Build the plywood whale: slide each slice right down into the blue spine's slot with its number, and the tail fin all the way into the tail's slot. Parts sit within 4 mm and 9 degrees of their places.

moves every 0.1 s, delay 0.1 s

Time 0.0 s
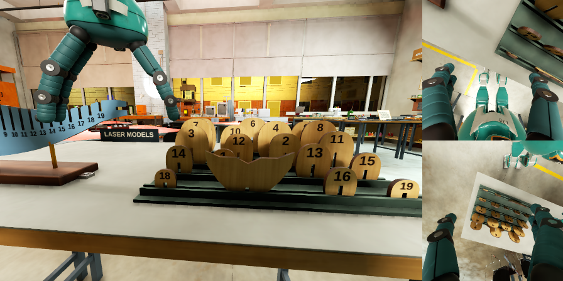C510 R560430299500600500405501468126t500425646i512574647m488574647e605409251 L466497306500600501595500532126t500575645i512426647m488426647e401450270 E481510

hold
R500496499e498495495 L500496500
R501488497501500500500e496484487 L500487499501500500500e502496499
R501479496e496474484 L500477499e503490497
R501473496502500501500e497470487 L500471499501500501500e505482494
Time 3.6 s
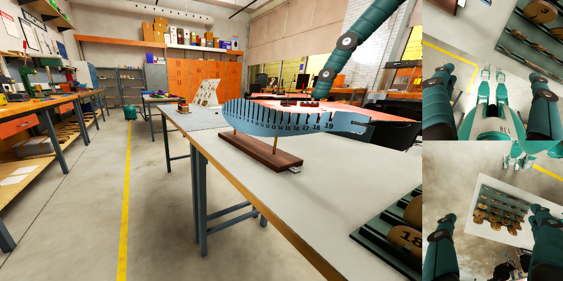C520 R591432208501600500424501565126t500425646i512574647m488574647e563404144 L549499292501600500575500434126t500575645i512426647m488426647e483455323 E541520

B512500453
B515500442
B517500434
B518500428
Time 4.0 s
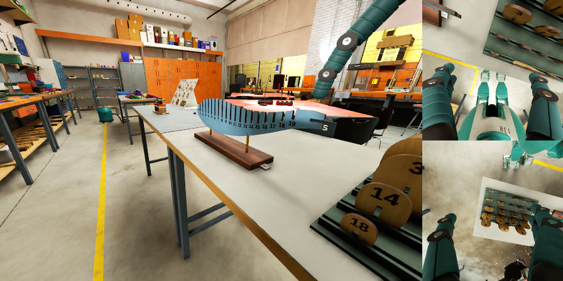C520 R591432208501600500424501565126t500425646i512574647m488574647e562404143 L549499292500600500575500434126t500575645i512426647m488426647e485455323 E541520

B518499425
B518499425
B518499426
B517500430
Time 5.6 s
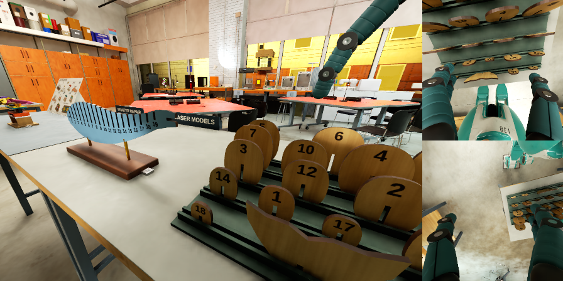C520 R591432208501600500424501565126t500425646i512574647m488574647e563404145 L549499292500600500575500434126t500575645i512426647m488426647e481455323 E541520

L492508503498490500500t500488500i500512500m500512500
L490510504497486500500t500490500i500511500m500511500
L488511504497482500500t500493500i500511500m500511500
L488511504496480500500t500494500i500511500m500511500
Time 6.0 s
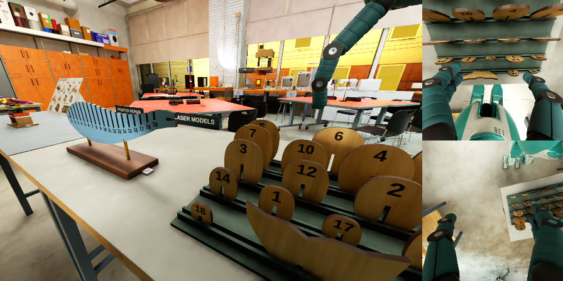C520 R591432208501600500424501565126t500425646i512574647m488574647e563404145 L545503294501600497585497448105t500562646i512440647m488440647e476458326 E541520

L489511504496479500500t500494500i500511500m500511500
L490510504496478500500t500494500i500511500m500511500
L490509504496478500500t500493500i500511500m500511500
L490509504495478500500t500492500i500511500m500511500
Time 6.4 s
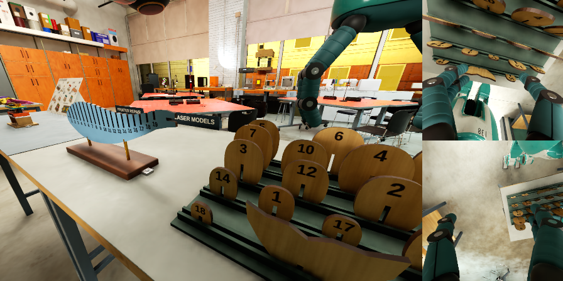C520 R591432208501600500424501565126t500425646i512574647m488574647e563404145 L541507295503600491597495478085t500555646i512453647m488453647e469461329 E541520

L490509503495479500500t500491500i500512500m500512500
L491509503496479500500t500491500i500512500m500512500
L491509503496478500500t500491500i500512500m500512500
L491509503496478500500t500492500i500512500m500512500
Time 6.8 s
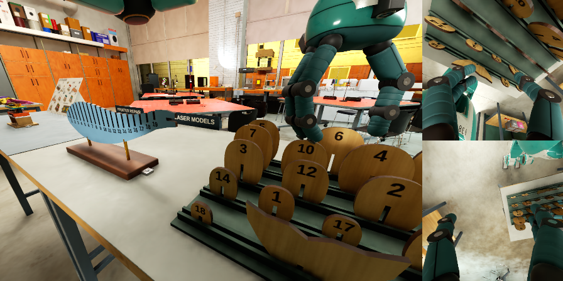C520 R591432208501600500424501565126t500425646i512574647m488574647e563404145 L537511297507599486599494510061t500545646i512466647m488466647e462464331 E541520

L491509503496479500500t500489500i500511500m500511500
L491509503496479500500t500488500i500506500m500506500
L490509503496478500500t500488500i500504500m500504500
L490509504496478500500t500491499
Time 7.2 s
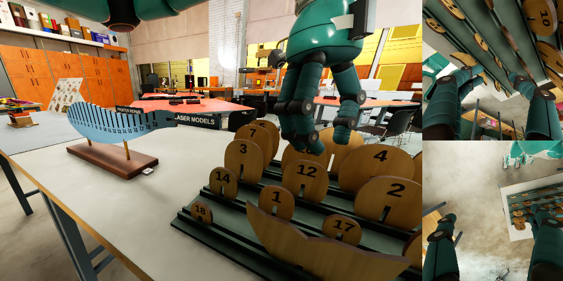C520 R591432208501600500424501565126t500425646i512574647m488574647e563404145 L533515298512598483591496542038t500532646i512477647m488477647e454466333 E541520

L490510504495478500500t500493498i500507498m500507498
L490511503495479499500t500496500i500501500m500501500
L489511504496479499500t500495499i500504499m500504499
L488512504496479500500t500489497i500507498m500507498
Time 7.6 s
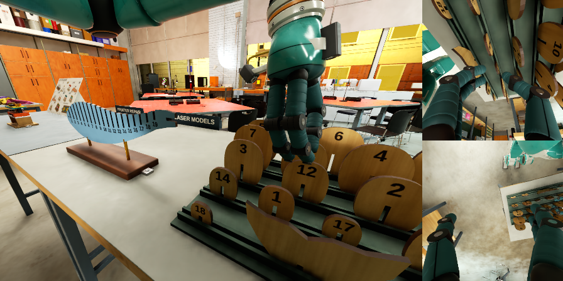C520 R591432208501600500424501565126t500425646i512574647m488574647e563404145 L529520299519596481573499569026t500524645i512481646m488481646e445468334 E541520

L489513503496481500500t500499500i500499500m500499500
L490512503497485500500t500501501i500496501m500496501
L493511502498491500500e489500500
L496509501499496500500i500497501m500497501
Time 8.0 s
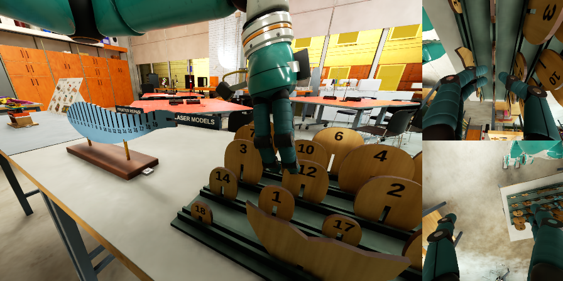C520 R591432208501600500424501565126t500425646i512574647m488574647e563404145 L524525301524595482553503585023t500521645i512481646m488481646e439469334 E541520

L498506501
L499504501
hold
hold
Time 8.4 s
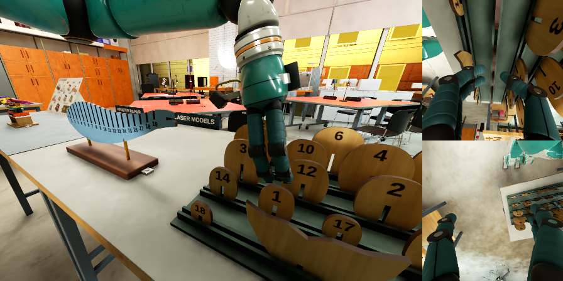C520 R591432208501600500424501565126t500425646i512574647m488574647e563404145 L523527301524595482551503586026t500522645i512479647m488479647e438470334 E541520

hold
L500509500t500495500i500506500m500506500
L500518501501501500500
L500520501t500495500
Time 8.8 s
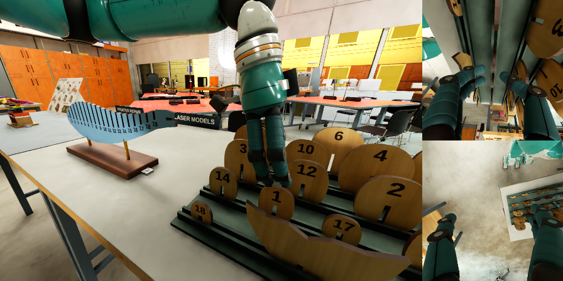C520 R591432208501600500424501565126t500425646i512574647m488574647e563404145 L523531302524596482552503586019t500519645i512483647m488483647e438472334 E541520

L500516501t500495500i500506500m500506500
L500511501t500495500i500506500m500506500
L500506500t500495500i500506500m500506500
L500503500t500495500i500506500m500506500
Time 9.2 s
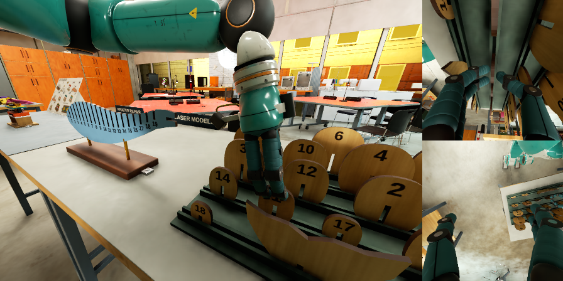C520 R591432208501600500424501565126t500425646i512574647m488574647e563404145 L524536302524596483552503585007t500513645i512489647m488489647e438474334 E541520

L500502500t500495500i500506500m500506500
Lt500499500i500503500m500503500
Lt500491495i500508496m500507496
L500500500t500481490i500515492m500514492
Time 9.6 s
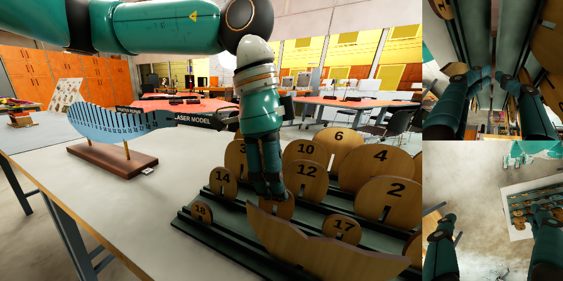C520 R591432208501600500424501565126t500425646i512574647m488574647e563404145 L524536302524596483552503585003t500511646i512492647m488492647e438475334 E541520

L500498500t500475485i500520489m500519489
L500490500
L500481500
L501468500500498500500
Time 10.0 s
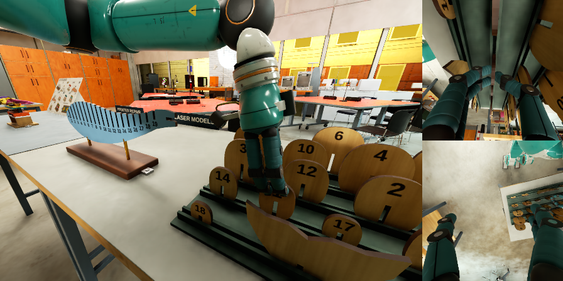C520 R591432208501600500424501565126t500425646i512574647m488574647e563404145 L524532302524596483552503585000t500510644i512493646m488493646e438473334 E541520

L500455501500496500500
L498442501500493500500
L494435503500489500500
L481438510499487501500e478465494
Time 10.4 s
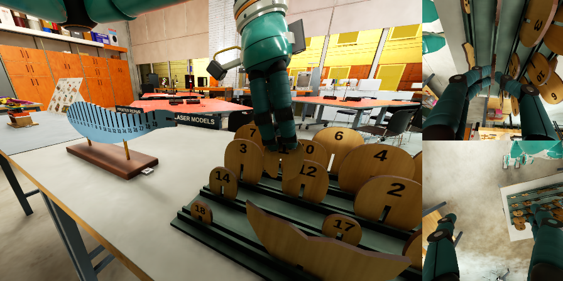C520 R591432208501600500424501565126t500425646i512574647m488574647e563404145 L522509302526595485542502591000t500509644i512493646m488493646e436461333 E541520

L466448519499486501500e461467489
L451465527500485500500
L442481532500484500500
L439492534500483500500
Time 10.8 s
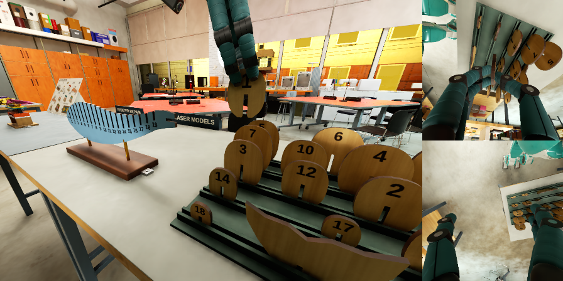C520 R591433208501600500424501565126t500425646i512574647m488574647e563404145 L506494311528595490524503597000t500509644i512493646m488493646e421452329 E541520

L439495534500482500500
L439496534500481501500
L438496534500480501500
L438496534500480501500
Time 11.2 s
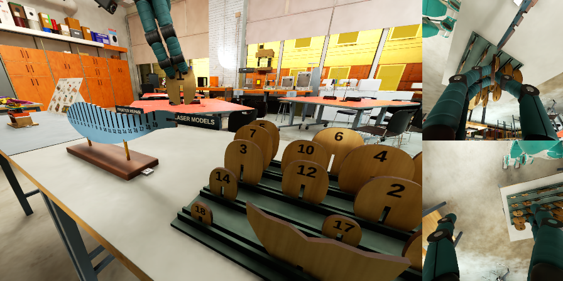C520 R591433208501600500424501565126t500425646i512574647m488574647e563404145 L477491328530595499493503600000t500509644i512493646m488493646e388442307 E541520

L438496534500480500500e470485454
L438496535500480500500
L439496535500480501500
L438496534500480501500
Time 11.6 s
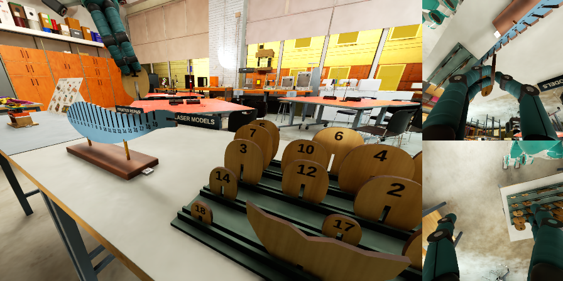C520 R591432208501600500424501565126t500425646i512574647m488574647e563404145 L450489343529595507464504593000t500509644i512493646m488493646e378436289 E541520

L438496534501480501500e492495479
L439496534501481501500e494498486
L439496534500481501500e497499493
L439496534500482501500e500499499
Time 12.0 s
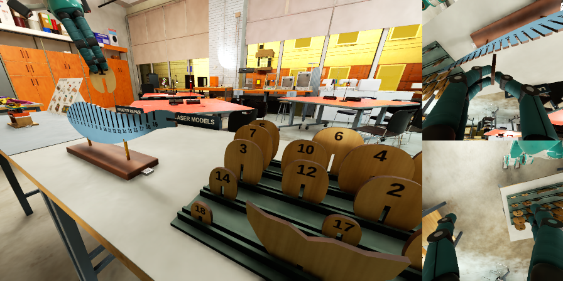C520 R591432208501600500424501565126t500425646i512574647m488574647e563404145 L424488358526595515439504579000t500509644i512493646m488493646e375435282 E541520

L439496535500483501500e502501505
L439496535500484500500e504503511
L439497535501485500500t500477487i500520489e505505516
L439499534501487501500e508508523
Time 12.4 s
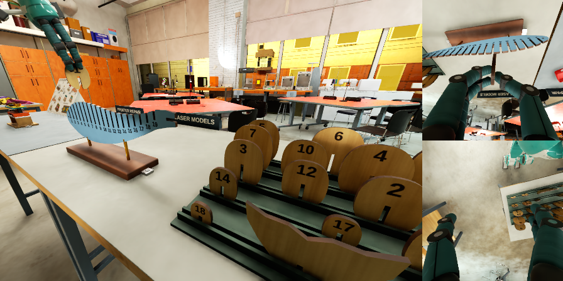C520 R591433208501600500424501565126t500425646i512574647m488574647e563404145 L397486373522595521422504562000t500509644i512493646m488493646e377436287 E541520

L441503534500488501500e512512529
L452512528500491501500
L465519521501494501500
L480521512
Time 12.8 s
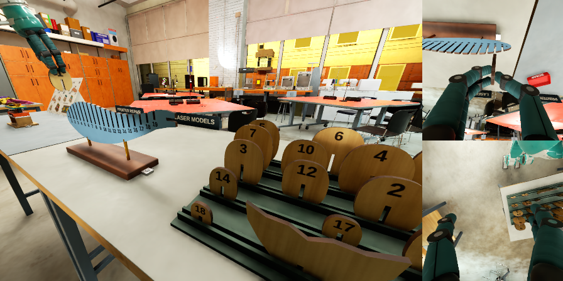C520 R591432208501600500424501565126t500425646i512574647m488574647e563404144 L377489384519595523415504552000t500509644i512493646m488493646e380440296 E541520

L493518505500499501500
L499512502
L501508500
L501505500
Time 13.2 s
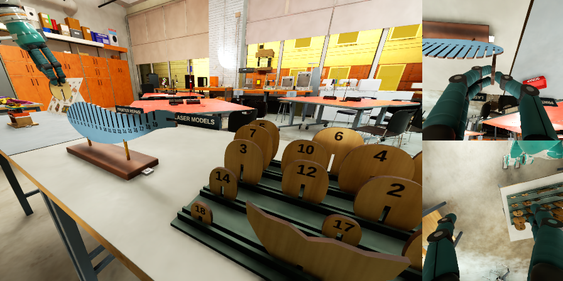C520 R591432208501600500424501565126t500425646i512574647m488574647e563404145 L374496386518596524414503550000t500509644i512493646m488493646e382442300 E541520

hold
L500501500
hold
hold
hold
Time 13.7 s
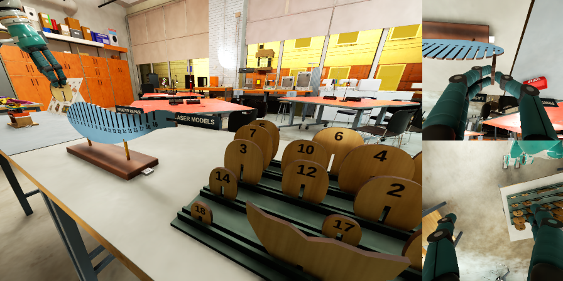C520 R591432208501600500424501565126t500425646i512574647m488574647e563404145 L374497386517596524414503550000t500509644i512493646m488493646e382442300 E541520

L502509502500501499500
L503516503499502497500
L503515503
L501510501500501499500
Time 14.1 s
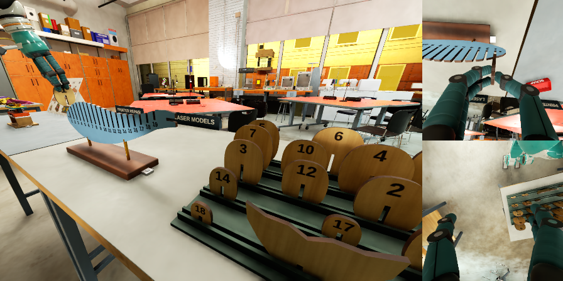C520 R591432208501600500424501565126t500425646i512574647m488574647e563404145 L375502387520595522415506552000t500509644i512493646m488493646e383444302 E541520

L500510499
L499512499
L500513500
L500513500
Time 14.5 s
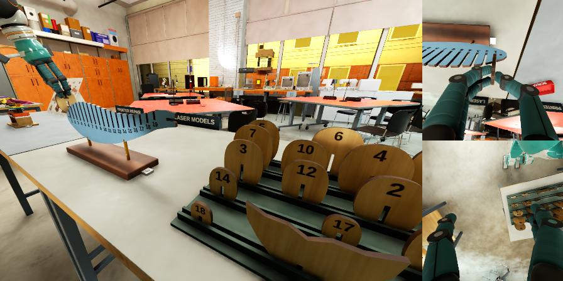C520 R591432208501600500424501565126t500425646i512574647m488574647e563404145 L375507387521595523415506552000t500509644i512493646m488493646e383444302 E541520

L500512500
L500511500
L501511500
L500510500
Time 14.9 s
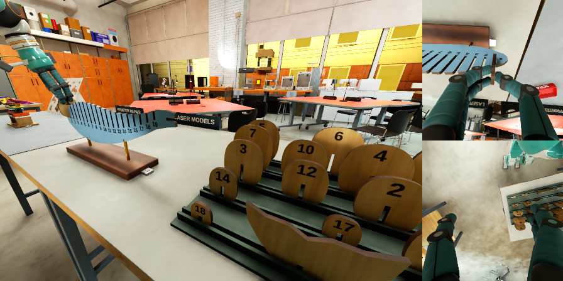C520 R591432208501600500424501565126t500425646i512574647m488574647e563404145 L375512387521595523415506552000t500509644i512493646m488493646e383445303 E541520

L500508500
L500506500
hold
hold
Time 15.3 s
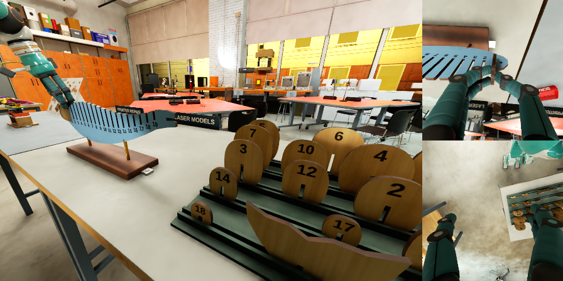C520 R591432208501600500424501565126t500425646i512574647m488574647e563404145 L375514387521595523415506552000t500509644i512493646m488493646e383445303 E541520

L500500500
hold
Lt500483491i500516492m500514493
L500501500t500494498i500506498m500505498
Lt500501500i500499500m500499500
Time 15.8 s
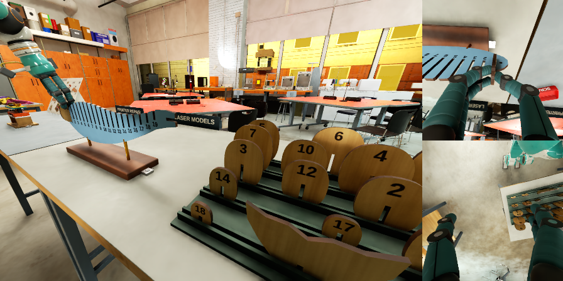C520 R591432208501600500424501565126t500425646i512574647m488574647e563404145 L375514387521595523415506552000t500510644i512493646m488492646e383446303 E541520

Lt500502500i500498500m500498500
L500498500t500503500i500497500m500497500
L501491499t500504500i500496500m500496500
L503482498500501500500t500511500i500488500m500489500
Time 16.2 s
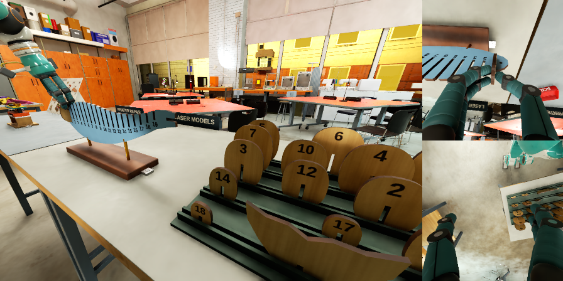C520 R591432208501600500424501565126t500425646i512574647m488574647e563404145 L375513387521595523415506552007t500514645i512489647m488489646e383445303 E541520

L513476494500503500500t500508500i500490500
L527474488500506500500
L542479481500508500500e488487476
L553487475500509500500e488489475
